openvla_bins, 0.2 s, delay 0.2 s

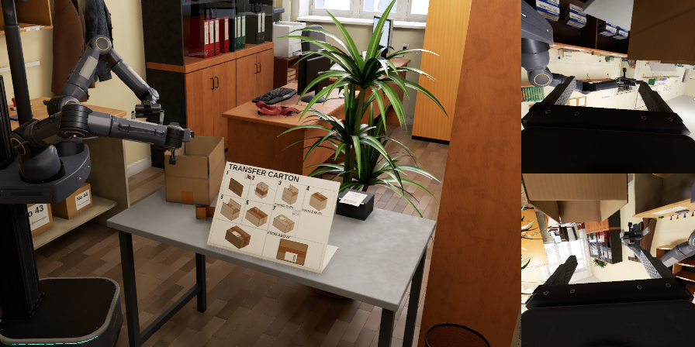R -323 -149 2000, -13 -12 98, -99 3 -12, 110. L -496 -225 2312, 12 60 -79, 99 -3 12, 110. Base. Camera 932, 2 -93 -37

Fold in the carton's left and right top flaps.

129 128 129 128 128 128 254 129 128 129 128 128 128 254 152 163 113
